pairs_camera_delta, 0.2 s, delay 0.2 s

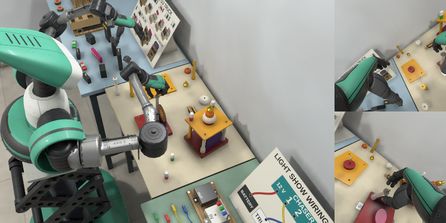R -45 -79 1513, 5 63 78, 92 -34 22, 31, tips 15 23 124, 24 69 125, 6 70 125, -10 41 66, -22 39 59. L -169 -312 1513, 0 64 77, -92 30 -25, 96, tips 15 12 123, 21 -106 124, 4 -106 125, -13 -107 122, -28 -104 102. Base. Camera 1265, 0 -64 -77

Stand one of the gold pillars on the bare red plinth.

R: position x=-51 y=-47 z=+22 rotation rx=-0.6 ry=-8.3 rz=-8.9 thumb thumb_x=+0 thumb_y=+1 thumb_z=+0 index index_x=+0 index_y=+0 index_z=+0 middle middle_x=+0 middle_y=+0 middle_z=+0 ring ring_x=+0 ring_y=+0 ring_z=+0 little little_x=+0 little_y=+0 little_z=+0 | L: position x=+0 y=+0 z=+0 | base forward=+0 left=+0 turn_left=+0.0
